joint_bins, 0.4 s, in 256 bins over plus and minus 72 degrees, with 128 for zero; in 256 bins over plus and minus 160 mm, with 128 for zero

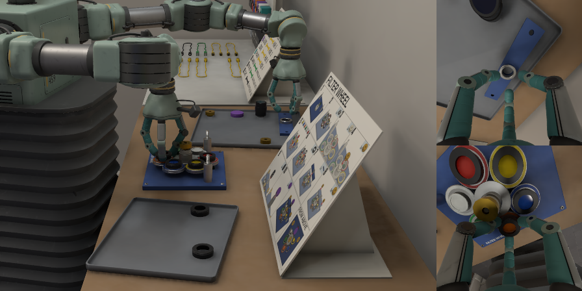R joints 94 14 -99 120 -121 98 35, 361 -3 51, 0 0 -100, -76 -65 0, 33, tips 0 -24 146, 21 12 146, -22 12 146. L joints 94 40 -103 49 -112 100 44, 622 423 58, 0 0 -100, 40 92 0, 37, tips 0 27 147, 23 -13 146, -22 -13 146. Torso joints 337. Base. Camera 753 -1381 573, -17 93 -33, 98 19 1

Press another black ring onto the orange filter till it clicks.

127 128 127 128 127 127 128 32 128 128 128 128 128 128 128 128 128 128 128 128 127 128 128 128 66 128 128 128 128 128 128 128 128 128 128 128 128 128
